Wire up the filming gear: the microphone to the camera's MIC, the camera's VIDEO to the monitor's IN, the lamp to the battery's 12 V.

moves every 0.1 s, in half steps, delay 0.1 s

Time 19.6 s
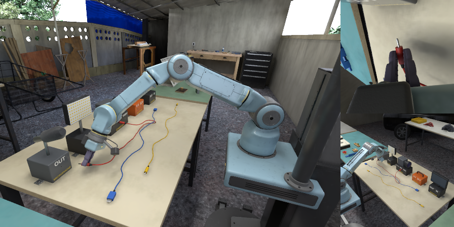C524 R425612389462581456509551586010e510528432

R482504498489526503500
R487502499492520502500
R494502499496512502500
hold
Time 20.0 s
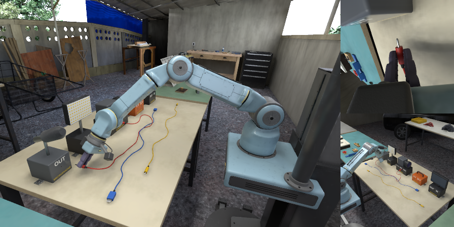C524 R421614388451576458525558577010e510529431

hold
hold
R491498495
R484496488498500499500
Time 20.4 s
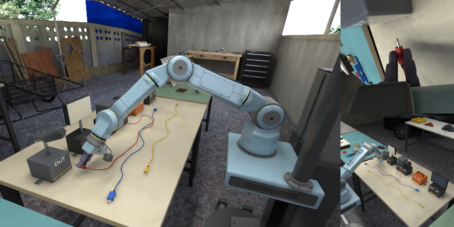C524 R421613388450576459525558577010e510530431

R479494480
R475492475500498500500
R473494479501498498500
R475498487
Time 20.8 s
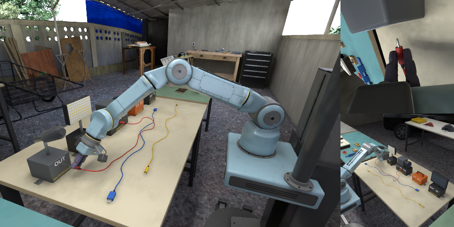C524 R416612383451576458525559577010e508534425

R480498497
R485500502
R482500506
R484500507
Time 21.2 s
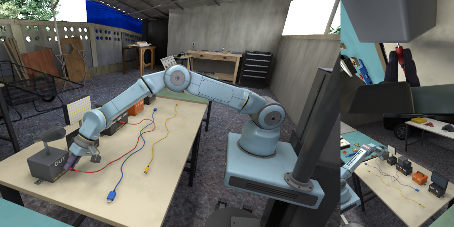C524 R412612383452577458525559577010e507538423

R484500507
R481500507
R479500508
R479500508
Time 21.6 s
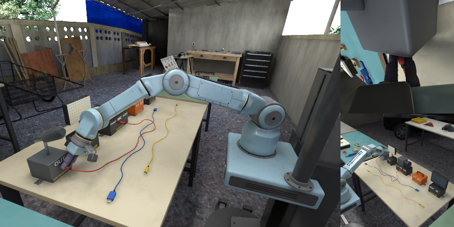C524 R409612384453577457526559577010e506541422

hold
hold
R495500501
R501500498
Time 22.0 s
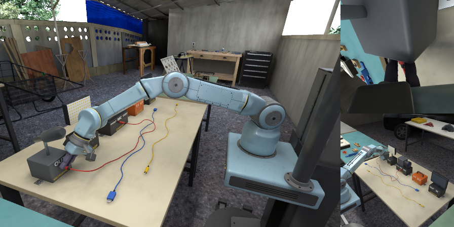C524 R408612384453577457526558577010e506542422

R504500498
hold
hold
R501500498500500500523
